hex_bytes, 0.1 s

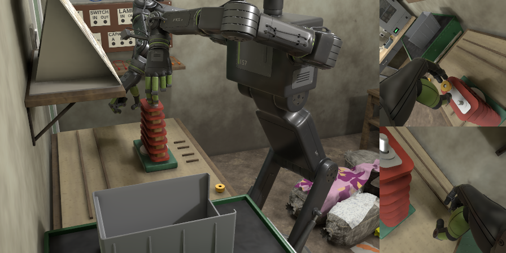R -219 512 1309, -1 100 0, -80 0 -61, 23, tips 17 20 106, 17 73 107, 6 44 74, -10 40 66, -22 39 59. L -110 409 1170, 0 100 0, 1 0 100, 31, tips 15 -23 124, 24 -70 126, 6 -70 126, -10 -40 66, -22 -39 60. Base. Camera 630, 0 40 92, 100 1 0

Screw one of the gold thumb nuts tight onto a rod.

800806802800800800C208008008008008008008008008008008008008008008008048097F87FA7F87A6AC0800800800800800800800800800800800800800800800800800800
